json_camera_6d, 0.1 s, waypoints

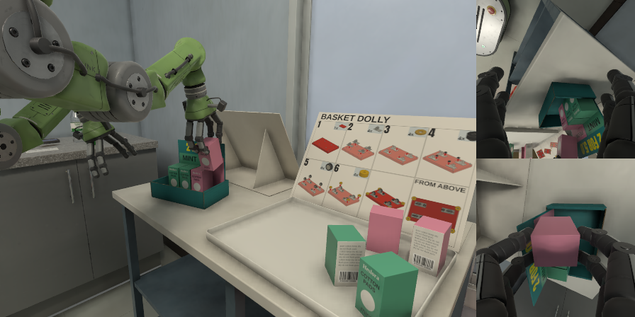R -91 -42 817, 15 87 46, -47 48 -74, 51, tips 18 -34 146, 18 34 146, -18 33 146, -18 -34 146. L -392 12 871, 37 88 30, 23 -40 89, 126, tips 19 74 147, 18 -74 146, -18 -74 146, -18 74 147. Base. Camera 320, -1 -97 -23
{"right": {"position": [-0.091, -0.042, 0.817], "rotation": [0.870, 0.102, -0.482, -0.468, 0.477, -0.744], "gripper": 0.051, "thumb": [0.018, -0.034, 0.146], "index": [0.018, 0.034, 0.146], "middle": [-0.018, 0.033, 0.146], "ring": [-0.018, -0.034, 0.146]}, "left": {"position": [-0.392, 0.012, 0.871], "rotation": [-0.901, 0.259, 0.347, 0.226, -0.402, 0.887], "gripper": 0.126, "thumb": [0.019, 0.074, 0.147], "index": [0.018, -0.074, 0.146], "middle": [-0.018, -0.074, 0.146], "ring": [-0.018, 0.074, 0.147]}, "base": [0.000, 0.000, 0.000]}

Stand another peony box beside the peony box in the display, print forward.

{"right": {"position": [-0.090, -0.031, 0.820], "rotation": [0.867, 0.107, -0.487, -0.474, 0.480, -0.738], "gripper": 0.036, "thumb": [0.018, -0.025, 0.144], "index": [0.018, 0.021, 0.144], "middle": [-0.018, 0.020, 0.144], "ring": [-0.018, -0.021, 0.144]}, "left": {"position": [-0.392, 0.012, 0.870], "rotation": [-0.902, 0.258, 0.347, 0.226, -0.403, 0.887], "gripper": 0.126, "thumb": [0.018, 0.075, 0.146], "index": [0.018, -0.075, 0.147], "middle": [-0.018, -0.074, 0.146], "ring": [-0.018, 0.075, 0.147]}, "base": [-0.001, 0.001, 0.000]}
